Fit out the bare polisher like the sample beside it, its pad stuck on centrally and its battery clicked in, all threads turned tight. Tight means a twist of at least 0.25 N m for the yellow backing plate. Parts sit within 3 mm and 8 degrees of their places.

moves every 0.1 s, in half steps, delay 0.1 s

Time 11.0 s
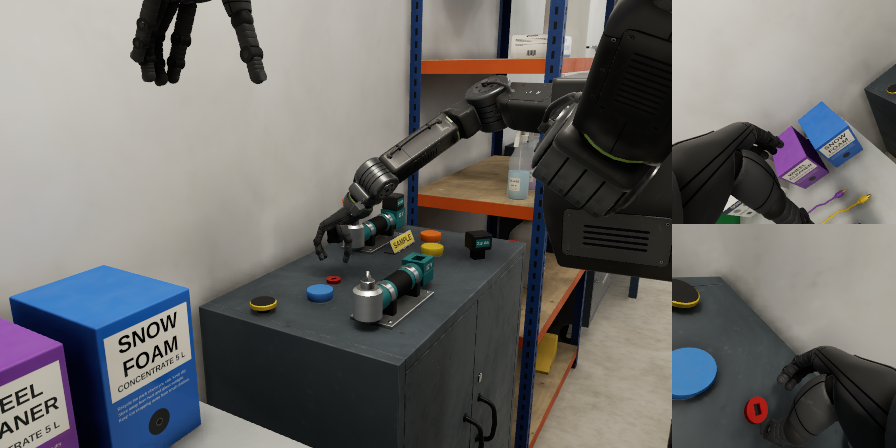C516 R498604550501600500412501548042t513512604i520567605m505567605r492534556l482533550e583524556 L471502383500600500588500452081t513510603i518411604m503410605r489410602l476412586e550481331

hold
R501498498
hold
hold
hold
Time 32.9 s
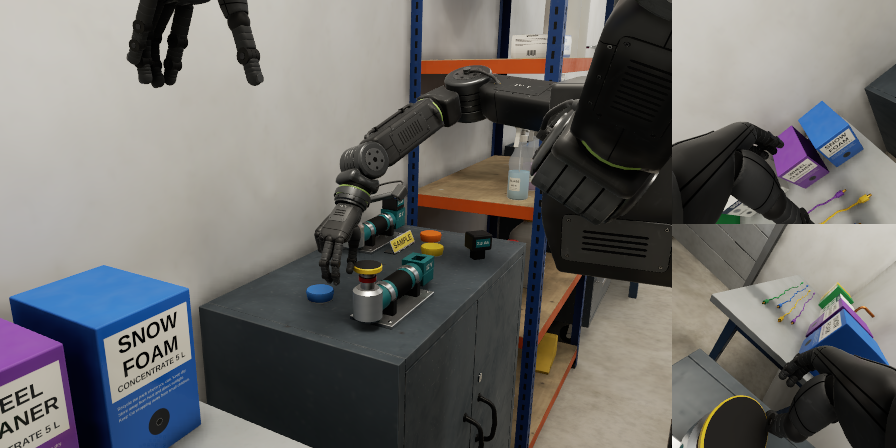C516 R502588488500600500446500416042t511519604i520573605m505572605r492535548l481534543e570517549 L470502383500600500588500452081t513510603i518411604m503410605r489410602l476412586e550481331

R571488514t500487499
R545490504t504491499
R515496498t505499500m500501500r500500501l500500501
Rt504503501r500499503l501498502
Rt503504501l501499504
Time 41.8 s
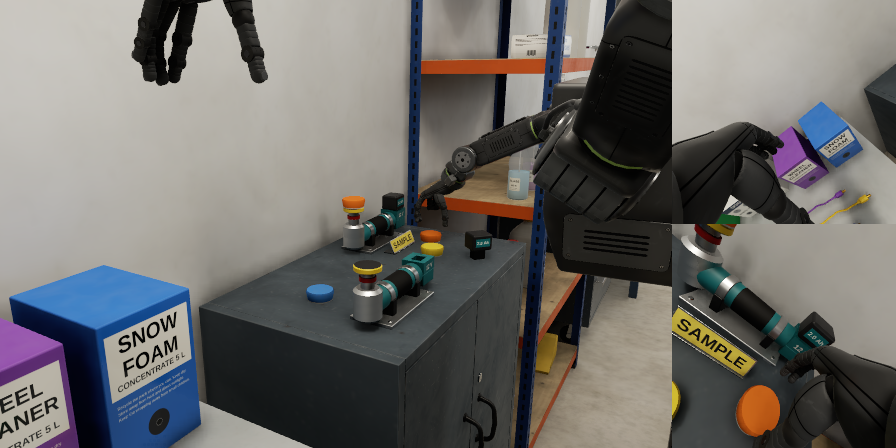C516 R564604623500600500425500566069t512498604i520580605m505580605r492534556l482533550e630529561 L471502384500600500588500452081t513510603i518411604m503410605r489410602l476412586e549482331

hold
hold
hold
R501522498
R501542498
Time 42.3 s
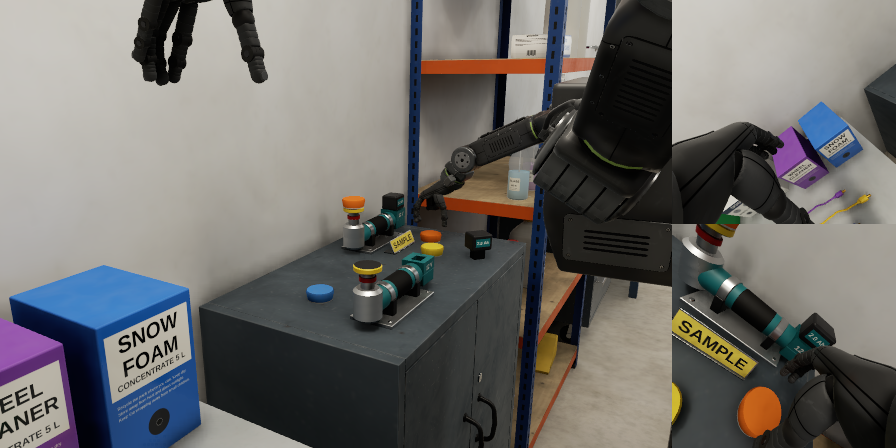C516 R563604623500600500425500566069t512498604i520580605m505580605r492534556l482533550e630529561 L471502383500600500588500452081t513510603i518411604m503410605r489410602l476412586e549482331

R501554498
R501546498
R503528499
hold
hold
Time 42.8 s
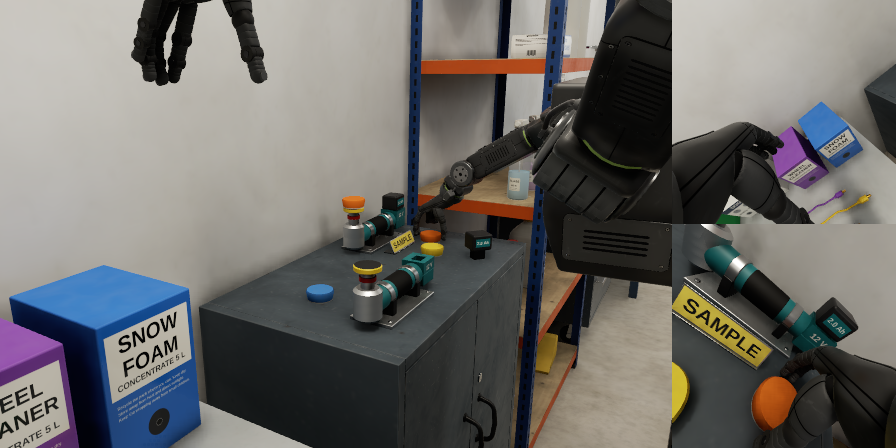C516 R563613623500600500425500566069t512498604i520580605m505580605r492534556l482533550e625532561 L471502384500600500588500452081t513510603i518411604m503410605r489410602l476412586e549482331

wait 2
Rt500503500i500498500m500497500
Rt500505500i500496500m500495500
Rt500505500i500496500m500495500
Rt500505500i500496500m500495500
Rt500505500i500496500m500495500
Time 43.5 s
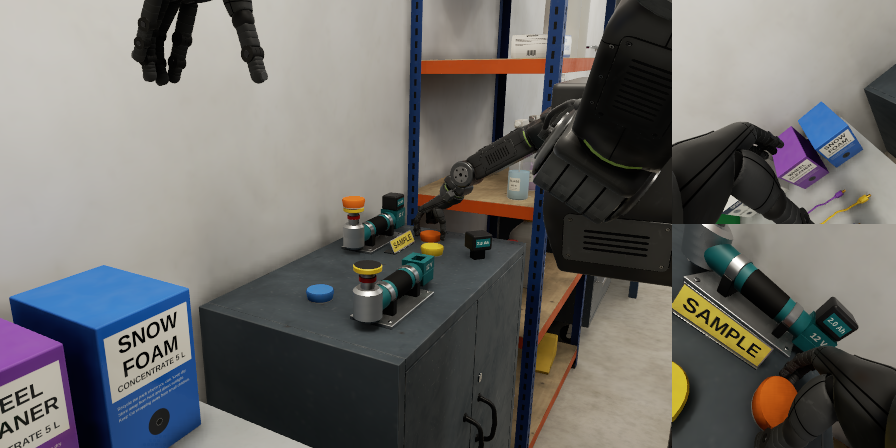C516 R563613623500600500425500566061t512503604i520576605m505575605r492534556l482533550e625532561 L471502384500600500588500452081t513510603i518411604m503410605r489410602l476412586e549482331

Rt500505500i500496500m500495500
Rt500505500i500495500m500495500
Rt500499500i500495500m501500500
Rt500499500i500495500m500501500
Rt500505500i499500500m500498499
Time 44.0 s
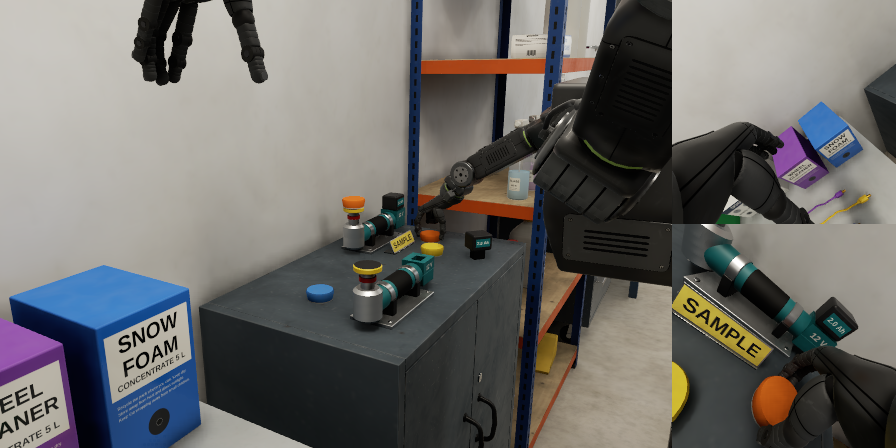C516 R563613623500600500425500566052t513506604i520571605m505571606r492534556l482533550e625532561 L471502383500600500588500452081t513510603i518411604m503410605r489410602l476412586e549482331

Rt501512500i499499500m500495499r500500498l500500499
Rt501516499i499496500m500493499l501500498
R501494498t501513499r500500497
R501468498t500512499i500493499m500492499l501500498
R499438496r500500498l500500498
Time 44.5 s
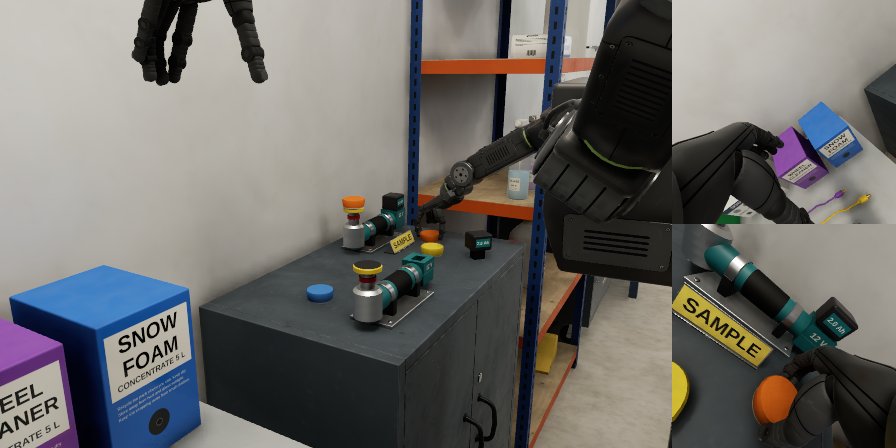C516 R563613623500600500425500566049t513509604i520570606m505571605r492534554l483533548e625532561 L471502383500600500588500452081t513510603i518411604m503410605r489410602l476412586e549482331

R495404484r500500498l500500498e542464494
R490388465
R479394435r500500498l500500498
R468414408
R458442386t501513499i500494500m500493499r500500498l500501498
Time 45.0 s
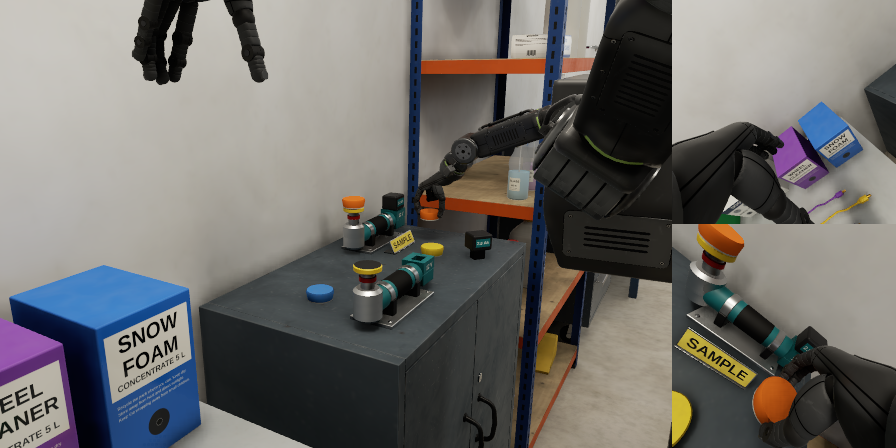C516 R561595618500600500425500566046t512510604i520568605m505569605r492533551l482533546e635526560 L471502383500600500588500452081t513510603i518411604m503410605r489410602l476412586e549481331

R453464376
R451478369
R450482367i499494500m499493499r500501499l500501499
R450484367
R452486367
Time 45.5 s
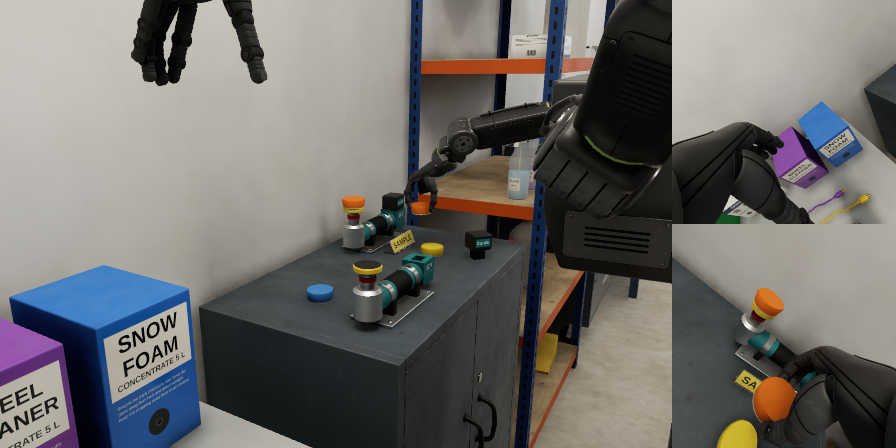C516 R551586592500600501425500566044t513511605i520567605m506567605r492534549l482534544e640526558 L471502383500600500588500452081t513510603i518411604m503410605r489410602l476412586e549481331

R452486367
R452484367r500501499l500501499e447484515 Le499500502
R452484367e434478515
R452482367e422474515
R453484370e408474513
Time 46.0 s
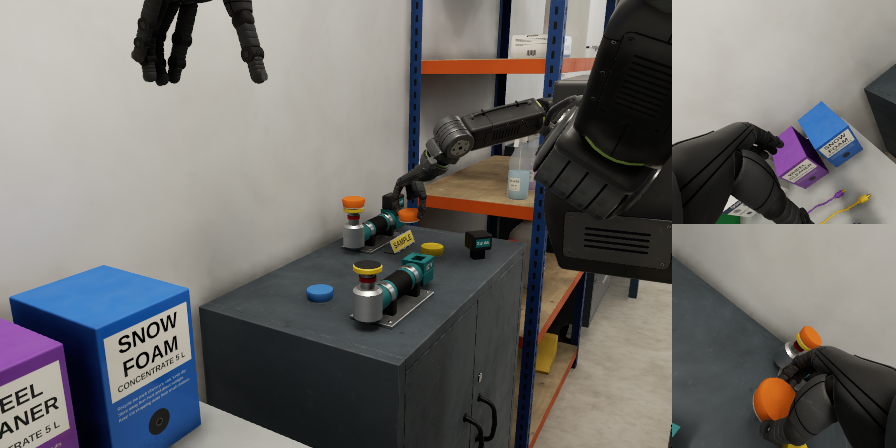C516 R540582564500600501425499566042t513512605i519566606m505566605r492535547l482535543e631523561 L471502383500600500588500452081t513510603i518411604m503410605r489410602l476412586e549481331

R453484370t500511498r499501499e395474509
R453484370e380472500
R454484368e371464491
R451482369e359444474
R451482369e353422456
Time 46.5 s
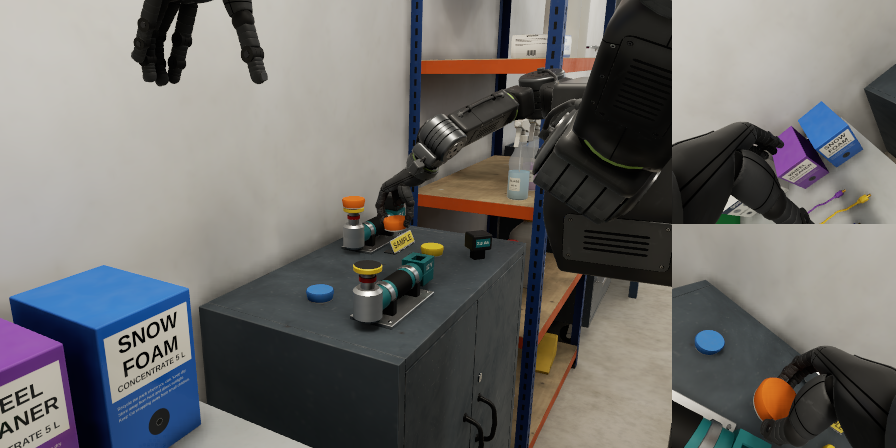C516 R529579535500600500425500566041t513513604i519566606m505566605r491536547l482535542e608517562 L471502383500600500588500452081t513510603i518411604m503410605r489410602l476412586e549482331

R453484370e350410432
R455484370e356404411
R454488372e365408390
R457496377e380418376
R466516403e403448390
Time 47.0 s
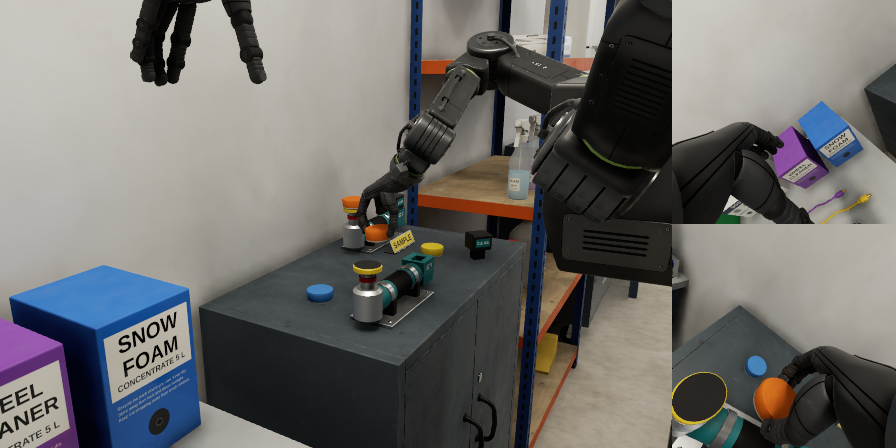C516 R518576507500600500425500566040t513513604i519566606m505566605r491536547l482535542e575499547 L471502383500600500588500452081t513510603i518411604m503410605r489410602l476412586e550482331

R477534434e430486423
R489532467
Rt499511499i501493499m500492499
hold
hold
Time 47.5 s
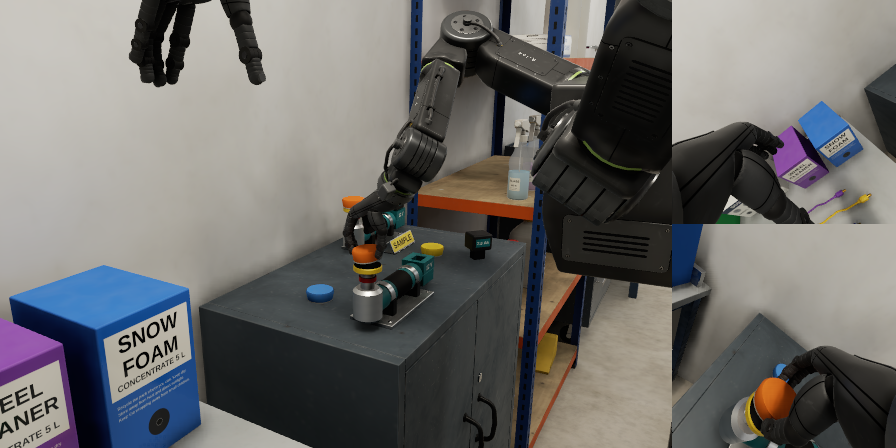C516 R512581492500600500425500566040t512513604i520565605m505566605r491536547l482535542e561493531 L471502383500600500588500452081t513510603i518411604m503410605r489410602l476412586e550482331

Rt501513498i500495499
hold
hold
R503500503
R505500504
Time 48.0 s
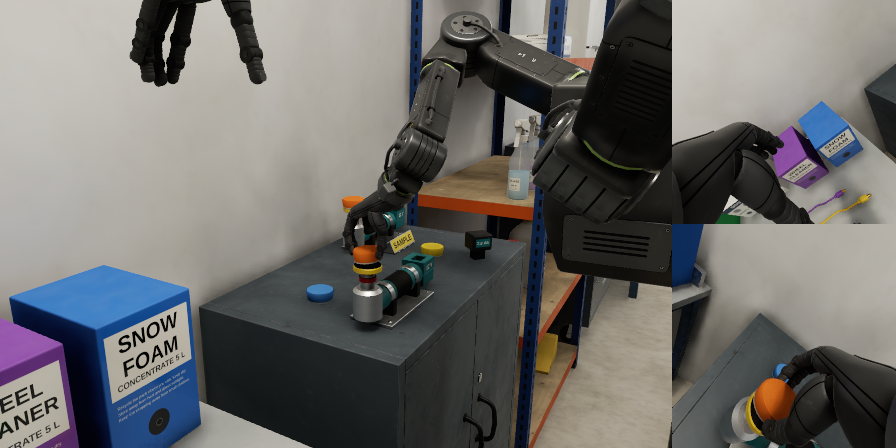C516 R512581492500600500425500566039t511513604i521564605m505565605r491536547l482535542e561493531 L471502383500600500588500452081t513510603i518411604m503410605r489410602l476412586e550482331

hold
hold
Rt502512499i499495500
hold
hold
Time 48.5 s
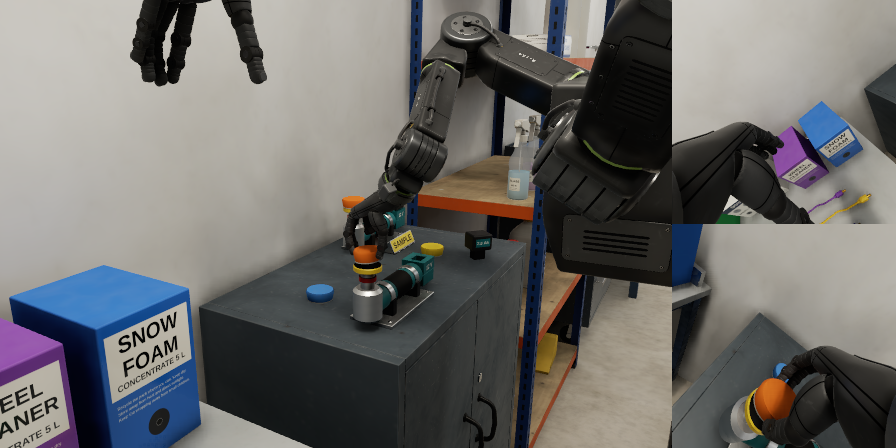C516 R512581493500600500425500566038t512514604i521564605m505565605r491536547l482535542e561494532 L471502383500600500588500452081t513510603i518411604m503410605r489410602l476412586e550482331

R504504501
R506508502
R506514502
R504514501
R502512501
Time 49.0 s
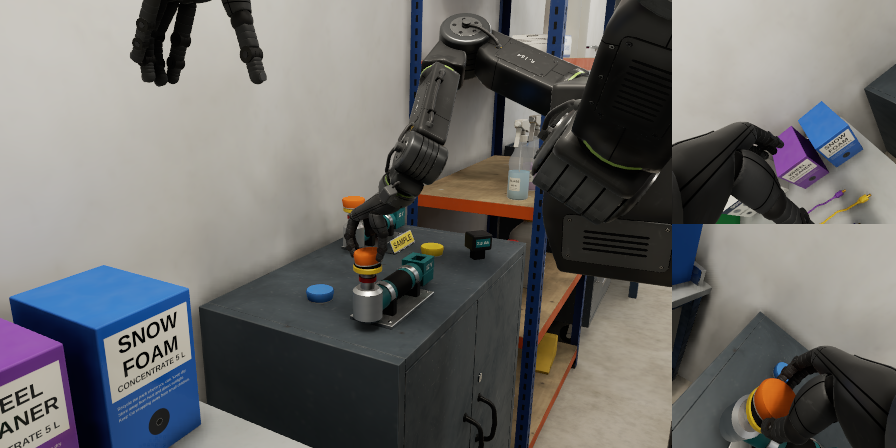C516 R513582493500600500425500566038t512514605i520564606m505565605r491536547l482535542e560494532 L471502383500600500588500452081t513510603i518411604m503410605r489410602l476412586e550482331

R502508501
R504504501
R504502501
hold
hold
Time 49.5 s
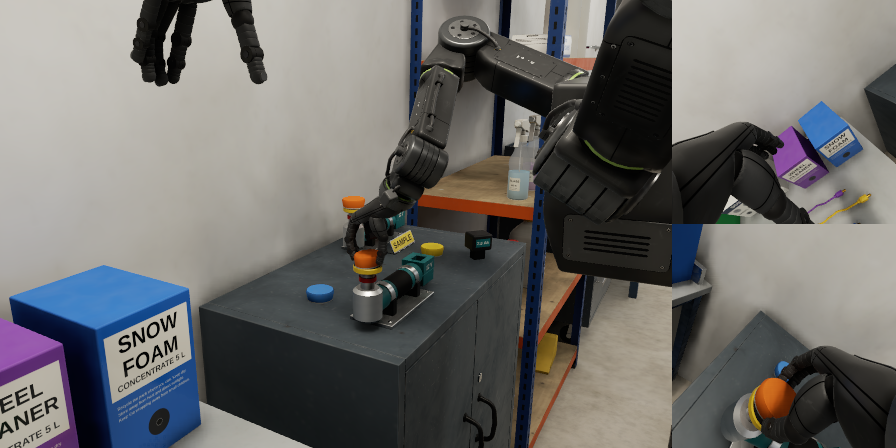C516 R513583493500600500425500566037t512514605i520564606m505564605r491536547l482535542e560495532 L471502383500600500588500452081t513510603i518411604m503410605r489410602l476412586e550482331

hold
R504500501t501509499i500496499m500496499
R502498501t500503500i500499500m500499500
Rt500499500i500501500m500501500
Rt500499500i500501500m500501500
Rt500498500i500502500m500502500
Rt500498500i500503500m500502500
Rt500495500i500506500m500505500r500499501l500499501
R503494503t500490500i500510500m500510500r500497503l501497502
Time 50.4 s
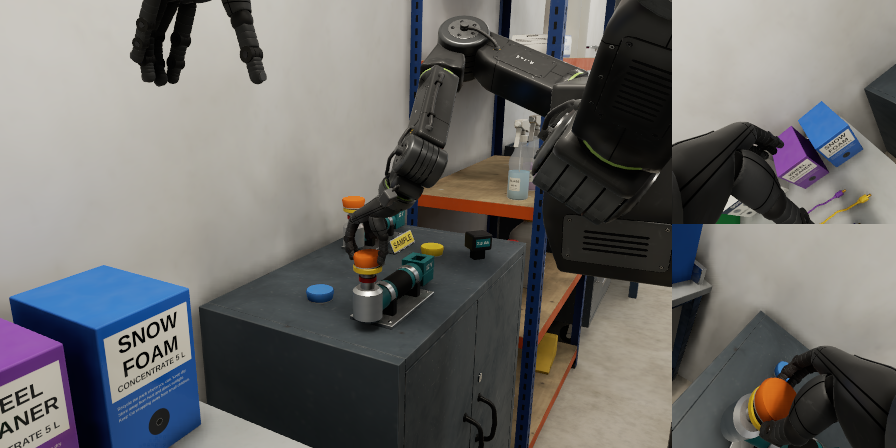C516 R512583493500600500425500566044t512510605i520567606m505567605r491536547l482535542e560495532 L471502383500600500588500452081t513510603i518411604m503410605r489410602l476412586e550482331

R506472506500498500500t501489500i500511500m500512500r500500504l500499503
R514450515500494500500m500508500r500499503l501499505e537464516
R537450543500486500500r500500505e568462543
R561466574500478500500l500500503e601474572
R577490594500472500500r500500503e627510601
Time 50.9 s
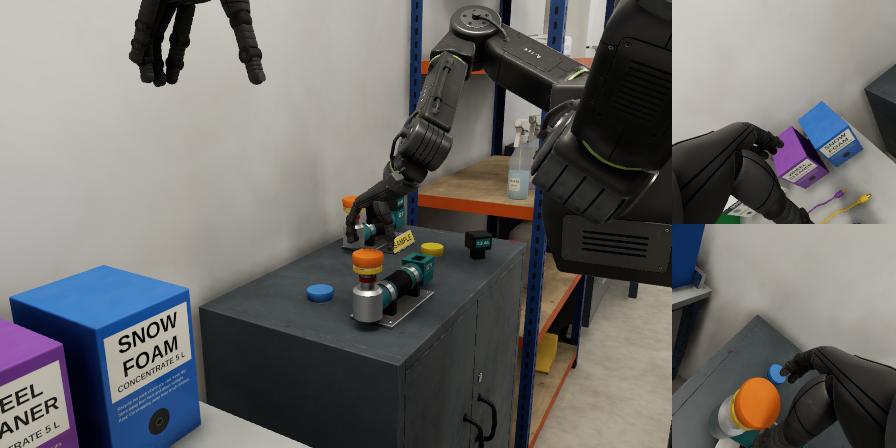C516 R516576497500600500422500562068t513499605i520579606m505579605r491534553l482533548e566491535 L471502383500600500588500452081t513510603i518411604m503410605r489410602l476412586e550482331

R583504602500470500500r500500502l500500501e650552615
R583512602500470500500e672590613
R583514602500470500500e696612596
R581514601500470500500l501500501e708622564
R584514600500470500500e712624527
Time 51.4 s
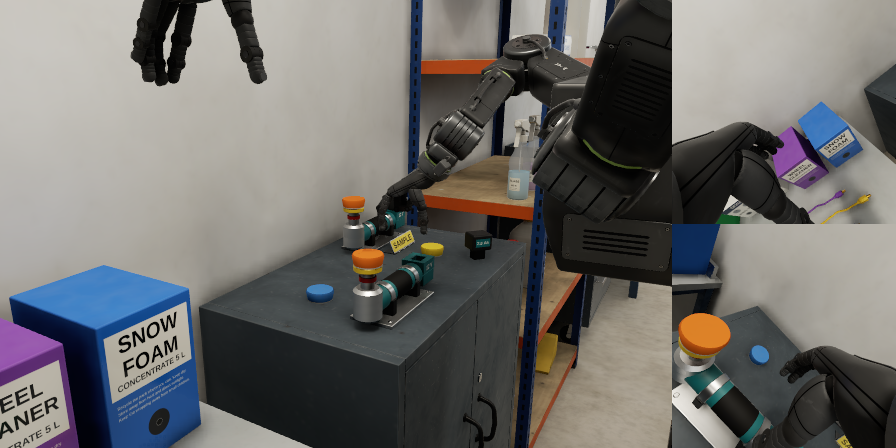C516 R533577519500600499409500543068t513499605i520579606m505579605r491534555l482533549e600502558 L471502383500600500588500452081t513510603i518411604m503410605r489410602l476412586e549482331

R583514602500470500500e705622495
R583514602500470500500
R584514606503470499500
R583514604503470499500
R581514603502470501500
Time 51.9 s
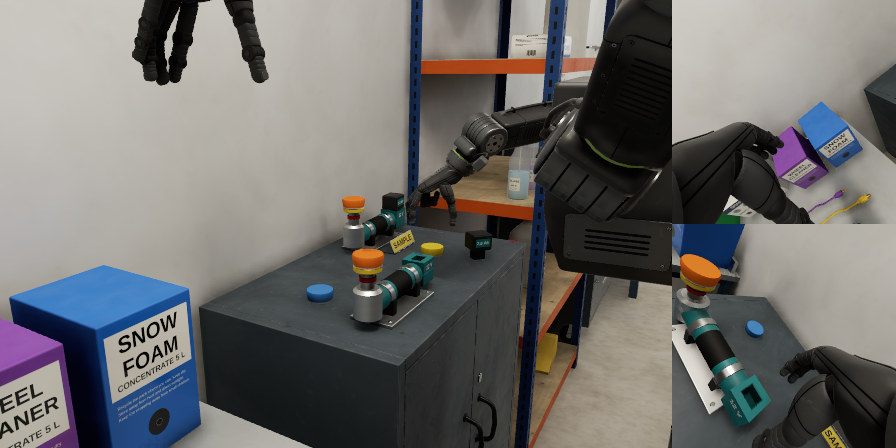C516 R551580541500600499402500521068t513499605i520579606m505579605r491534555l482533550e643526557 L471502383500600500588500452081t513510603i518411604m503410605r489410602l476412586e549482331

R581514601502470501500
R583514602502470501500
R583512602502470501500
R581514601503470499500
R579514601503468499500
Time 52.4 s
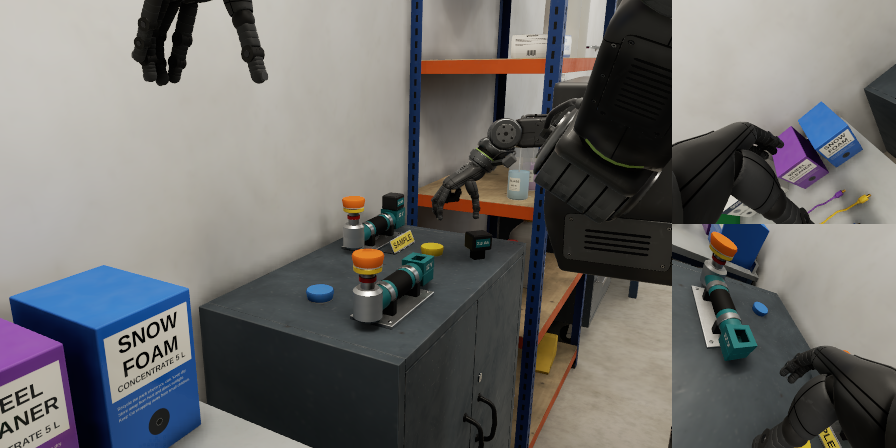C516 R569583564500600499400500499068t513499605i520579606m505579605r491534555l482533550e662535545 L471502383500600500588500452081t513510603i518411604m503410605r489410602l476412586e549482331

R578520598501468498500e501510498
R574526592500470500500
R557540572500476500500
R537548547503482499500
R520538523
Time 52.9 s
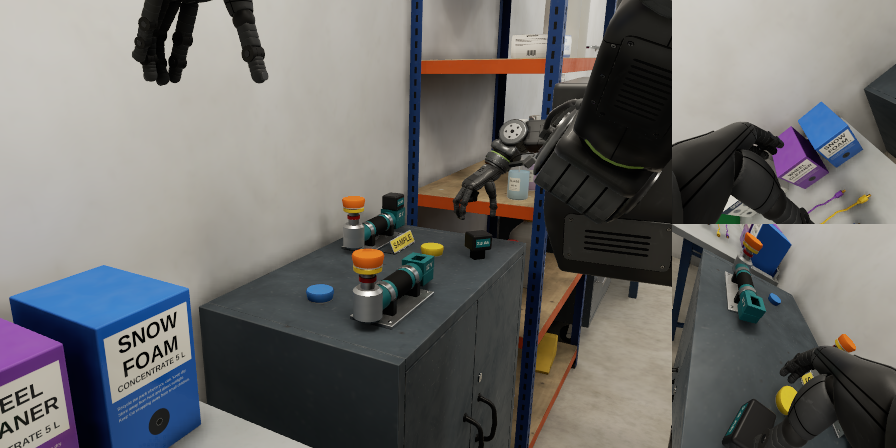C516 R584590583499600499402499478068t513499605i520579606m505579605r491534555l482533550e663536544 L471502383500600500588500452081t513510603i518411604m503410605r489410602l476412586e549482331

R508520507503494499500
hold
hold
hold
hold
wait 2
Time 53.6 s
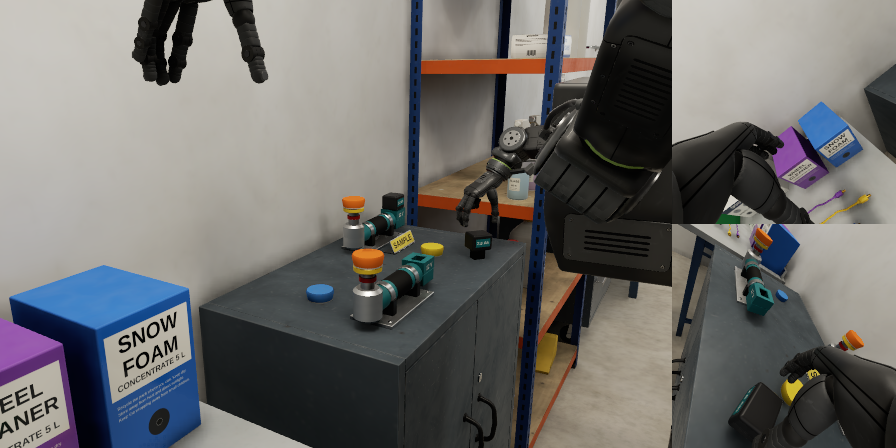C516 R586593585500600500403500474068t513499605i520579606m505579605r491534555l482533550e661536545 L471502383500600500588500452081t513510603i518411604m503410605r489410602l476412586e549482331

R499498496
hold
hold
hold
R502524501t500502500i500498500m500497500
R503548503t500504500i500496500m500495500
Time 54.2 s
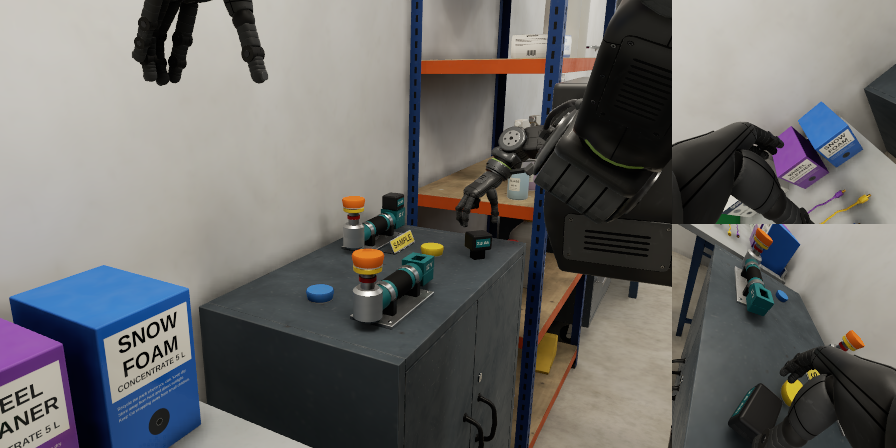C516 R586593585500600500403500474068t513499605i520579606m505579605r491534555l482533550e661536545 L471502383500600500588500452081t513510603i518411604m503410605r489410602l476412586e549482331

R503558503e486488512
R502548501t500504500i500496500m500495500e486486512
R503530499t499504500i500496500m500495500e491488508
Ri500496500m500495500
Rt500504500i500496500m500495500
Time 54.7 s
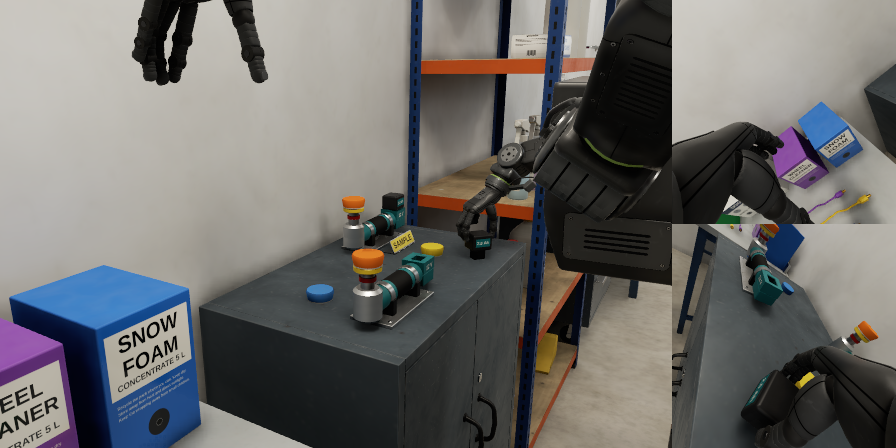C516 R586604586500600500403500474055t513505605i520573606m505572605r491534555l482533550e658534548 L471502384500600500588500452081t513510603i518411604m503410605r489410602l476412586e549482331

R501498498i500496500m500500499
Rt500503500i500496500m500501500
Rt500499500i500495500
Rt500505500i499497500m500497500
Rt501521498i499491499m500489498r500500498l500500499
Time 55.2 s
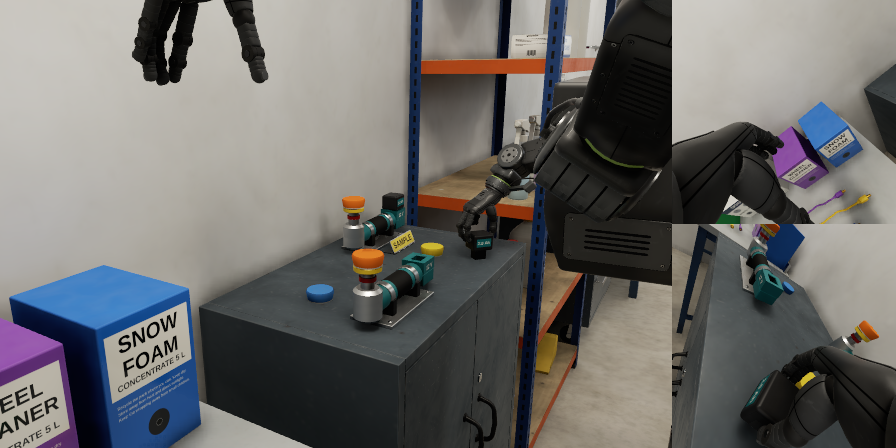C516 R586604586500600500403500474051t512506605i520568606m505571605r491534555l482533550e658534548 L471502383500600500588500452081t513510603i518411604m503410605r489410602l476412586e549482331

Rt503535492i498485497m500483495l500500498
Rt503538490i498482497m500483495r500500497
Rt504538489i498480496m499481495l501500498
Rr500500498l501500498
Rr500500498
Ri499479496r500500498l500500498
hold
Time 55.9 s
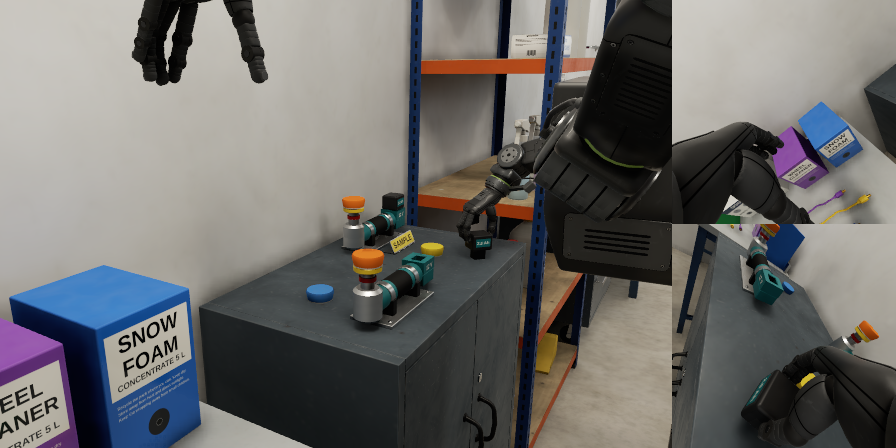C516 R586604586500600500403500474046t513510605i519568605m505568605r492534552l483533546e658534548 L471502383500600500588500452081t513510603i518411604m503410605r489410602l476412586e549482331

R501494498t502537489r500500498l500500498
R499476497500496500500
R492452491500490500500
R477432472500482500500r500501498l500501499
R459424449500474500500
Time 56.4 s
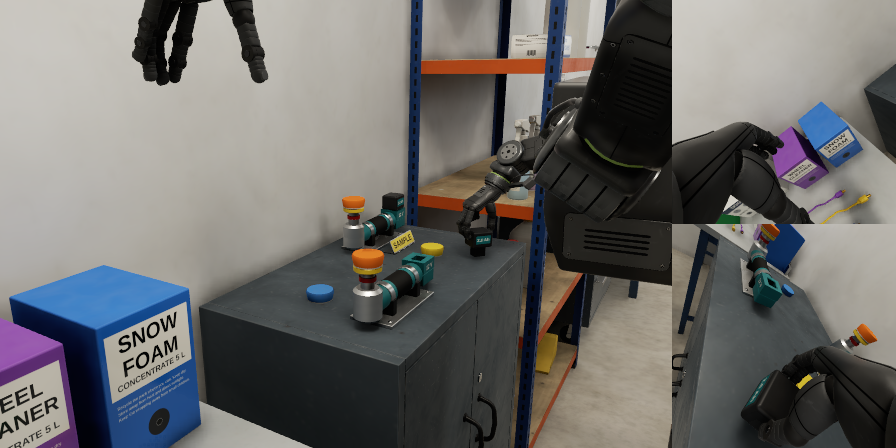C516 R585600585500600500404500472046t513509605i520568605m505568605r492533549l482533544e659533547 L471502384500600500588500452081t513510603i518411604m503410605r489410602l476412586e549482331

R441434429500468500500
R427448418500464500500
R421462412500464500500
R420470410498464499500
R420472408497466501500
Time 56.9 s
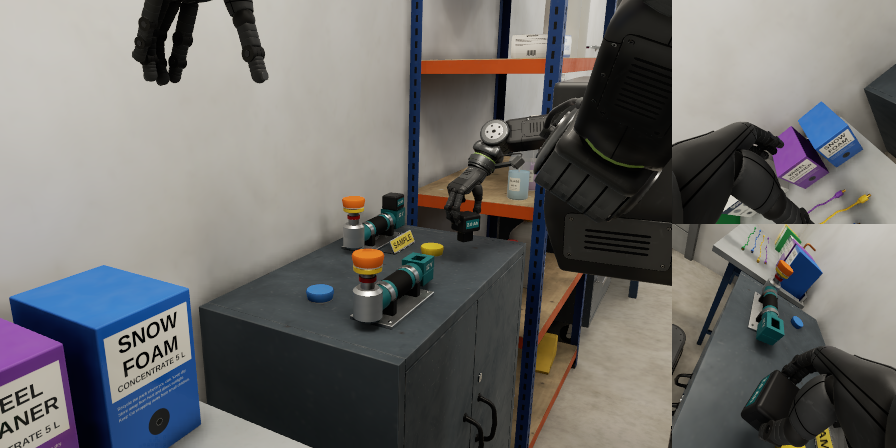C516 R573588571501600501413501451046t512509605i520568605m505568605r492534548l482534543e655531550 L471502383500600500588500452081t513510603i518411604m503410605r489410602l476412586e549482331

R420472408499466502500
R420472408499466502500i498480496r500501499l500501499
R420474408500464500500
R420480408500464500500
R423488411499466502500
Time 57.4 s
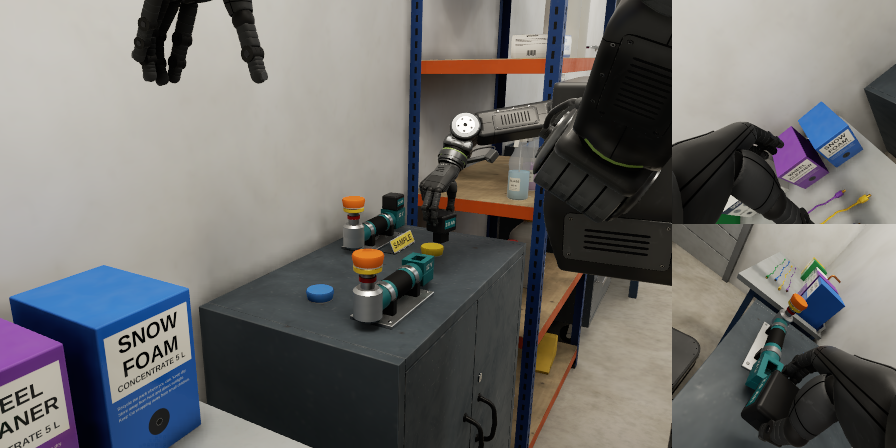C516 R555582552501600500429501430046t512509605i520568605m505568605r492535547l482535543e641526558 L471502383500600500588500452081t513510603i518411604m503410605r489410602l476412586e549482331

R441510429499472502500e415480517
R461528452497480501500
R483526476
hold
hold
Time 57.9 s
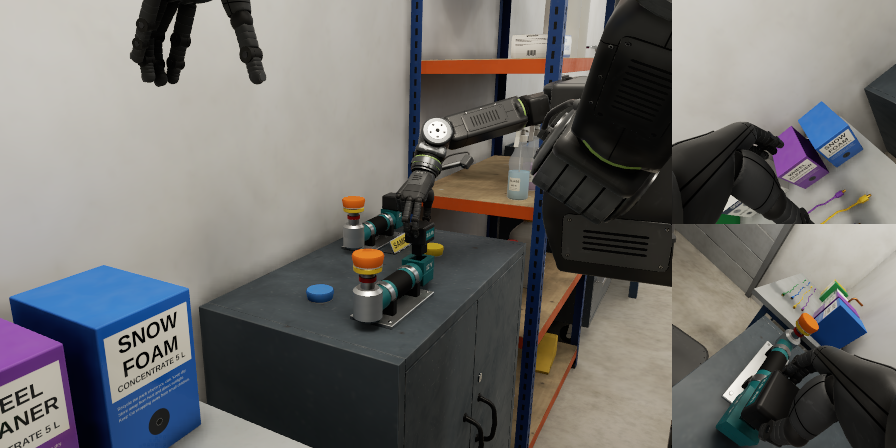C516 R542584538501600500444500417046t512509605i520568605m505568605r492535547l482535542e624522562 L471502383500600500588500452081t513510603i518411604m503410605r489410602l476412586e550482331

R502500501
hold
hold
R499498497502496501500
R499500497502494501500
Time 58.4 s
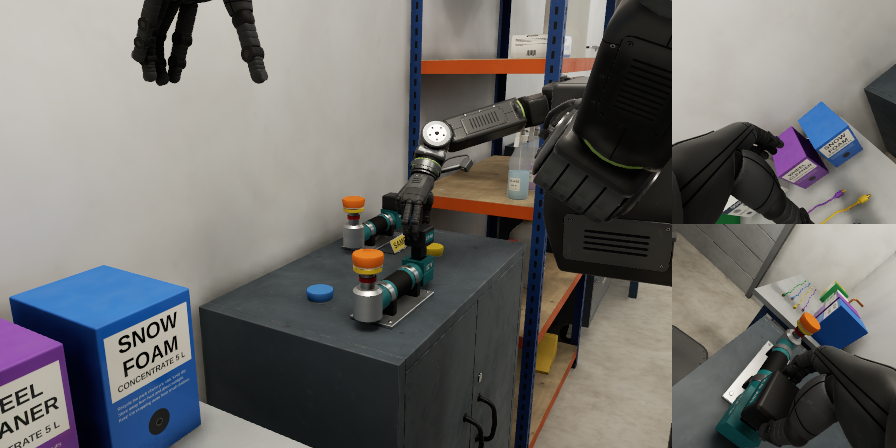C516 R542585538500600500444500417046t512509605i520568605m505568605r492535547l482535542e624522562 L471502383500600500588500452081t513510603i518411604m503410605r489410602l476412586e549482331

R499504497
R500508500
R500510500
R503512499
R503512499
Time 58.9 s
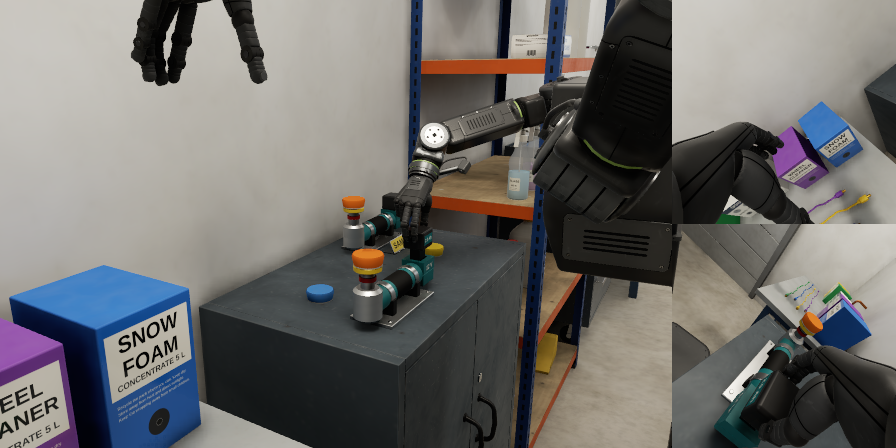C516 R541587538500600500446500416046t512509605i520568605m505568605r492535547l482535542e622522562 L471502383500600500588500452081t513510603i518411604m503410605r489410602l476412586e549482331

R503514499
R501512498
R501512498
R503516499
R503516499
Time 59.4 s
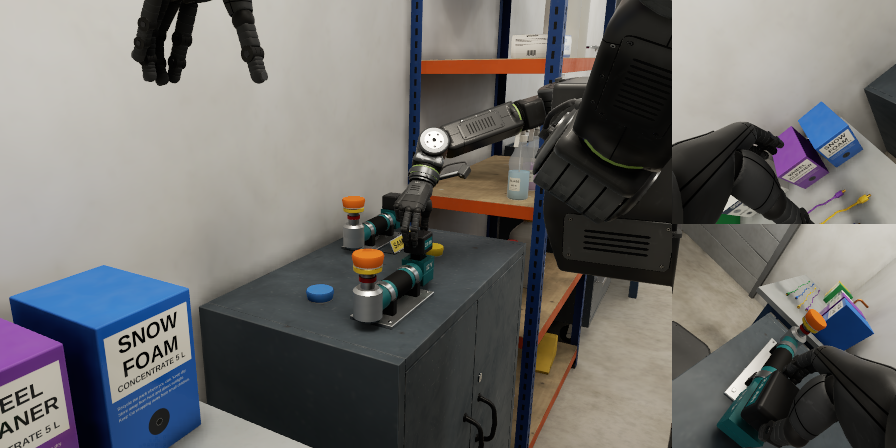C516 R541589538500600501446501416046t512509605i520567605m505567605r492535547l482535542e622523562 L471502383500600500588500452081t513510603i518411604m503410605r489410602l476412586e549482331

R503516499
R503516499
R502520501
R502524501
R502526501
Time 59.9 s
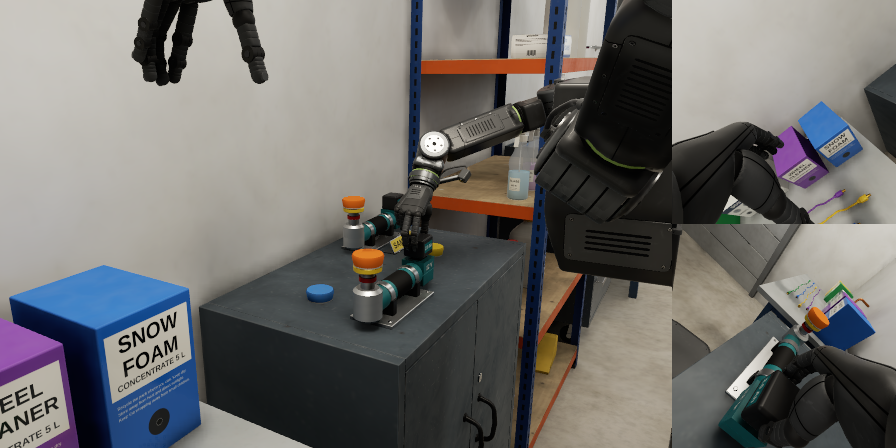C516 R541592538500600501446501416046t512509605i520567605m505567605r492535547l482535542e621524562 L471502383500600500588500452081t513510603i518411604m503410605r489410602l476412586e549482331

R502524501
hold
R502518501
hold
hold
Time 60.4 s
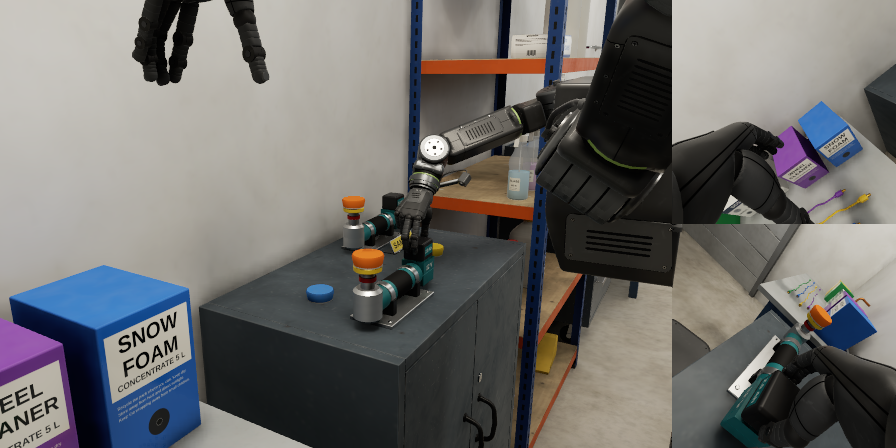C516 R541593538500600501446501416046t512508605i520566605m505566605r492535547l482535542e621524562 L471502383500600500588500452081t513510603i518411604m503410605r489410602l476412586e549482331

R502504501
R502494501
R502492501
hold
hold
hold
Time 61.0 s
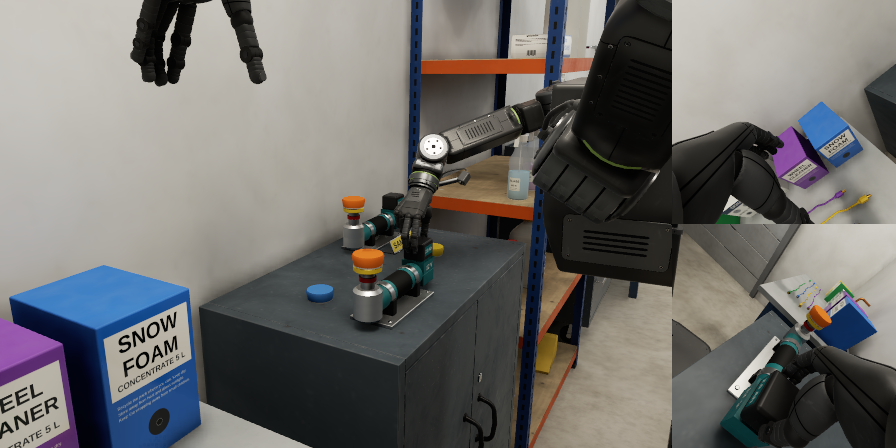C516 R541592538500600500446500416046t512509605i520567605m505567605r492535547l482535542e621524562 L471502384500600500588500452081t513510603i518411604m503410605r489410602l476412586e549482331

R501494498t501520497i499490499m500490498
Rt501500500i500499500m500499500
Rt500499500i500501500m500501500
Rt500499500i500502500m500502500
Rt500499500i500502500m500502500
Rt500498500i500503500m500503500
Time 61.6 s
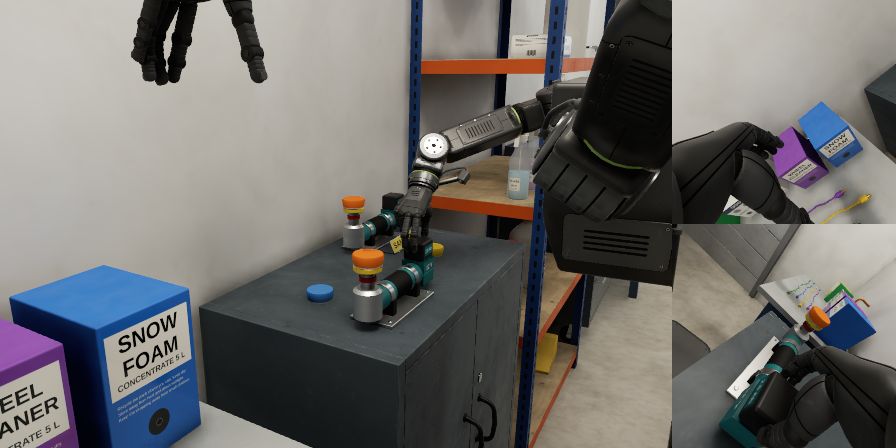C516 R541592538500600500446500416051t512505605i520569605m505569605r492535547l482535542e621524562 L471502383500600500588500452081t513510603i518411604m503410605r489410602l476412586e550482331

R502498501t500493499i500508500m500508500r500500501l500499503
R502494501t500490500i500512500m500513500r500499505
R502464501t500491500i500512500m500512500r500499504l501498505
R506430500i500507500m500507500l500500503e516478497
R523402507t500499500r500500504l500500502
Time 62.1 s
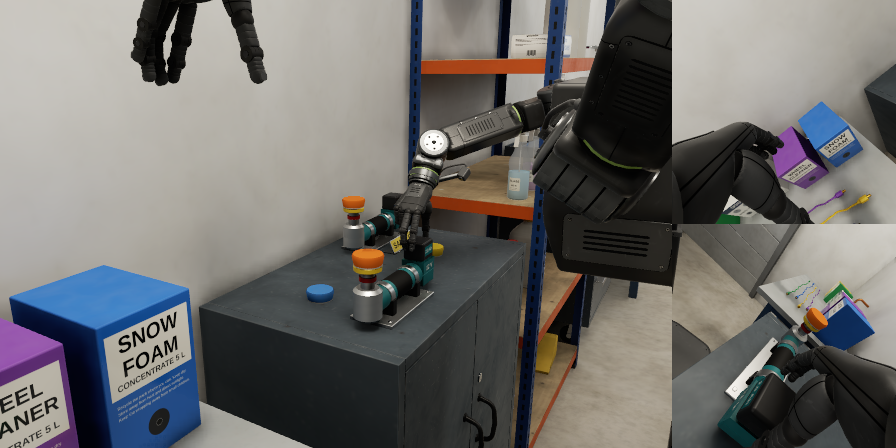C516 R541589538500600500446500416076t512495604i520583606m505583606r492534551l482534547e622524562 L471502383500600500588500452081t513510603i518411604m503410605r489410602l476412586e549482331

R542394513l500500501
R564400524r500500504l500500501
R579410529l500500501
R578428531l501499502
R569444526
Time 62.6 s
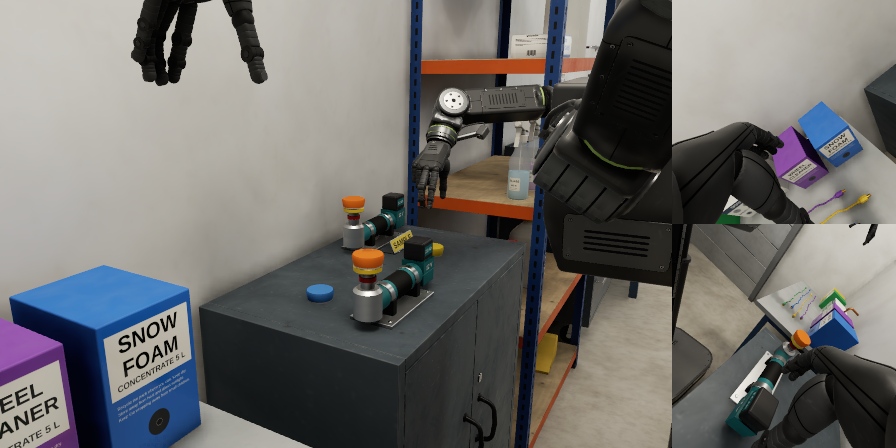C516 R552567542499600501446500416077t512495605i520584606m505584606r492534555l482534549e635522560 L471502383500600500588500452081t513510603i518411604m503410605r489410602l476412586e549482331

R545466516
hold
hold
hold
hold
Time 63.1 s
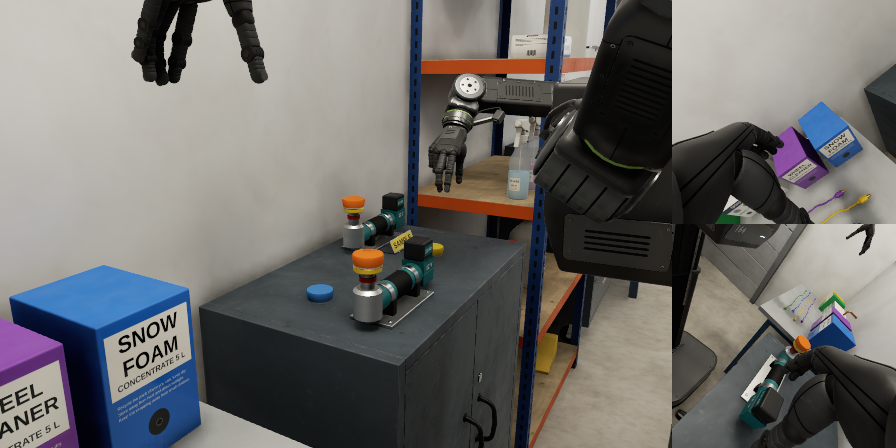C516 R559562545500600500446500416077t512495605i520584606m505584606r492534556l482533550e642524557 L471502383500600500588500452081t513510603i518411604m503410605r489410602l476412586e549482331

hold
hold
hold
R504500499
hold
hold
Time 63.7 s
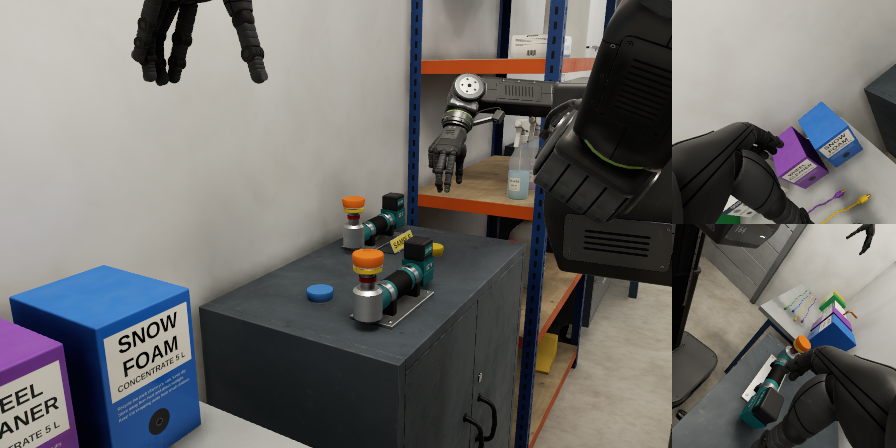C516 R560562545500600500446500416077t512495605i520584606m505584606r492534556l482533550e642524557 L471502383500600500588500452081t513510603i518411604m503410605r489410602l476412586e549482331

R503498499
hold
hold
hold
hold
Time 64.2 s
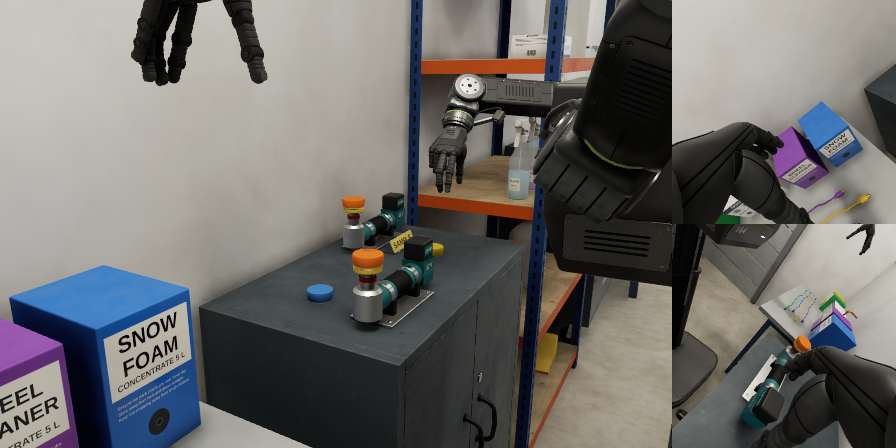C516 R560562545500600500446500416077t512495605i520584606m505584606r492534556l482533550e643524557 L471502383500600500588500452081t513510603i518411604m503410605r489410602l476412586e549482331

done
